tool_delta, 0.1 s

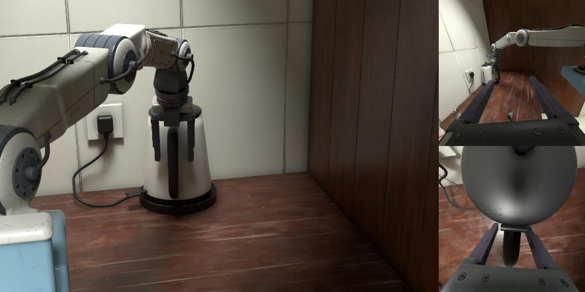R -101 565 1471, -1 97 24, 100 1 0, 60. L -543 378 1070, 91 7 40, 40 -2 -91, 80. Camera 705, 0 35 94, 100 1 0

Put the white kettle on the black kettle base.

R489499451 L500500500
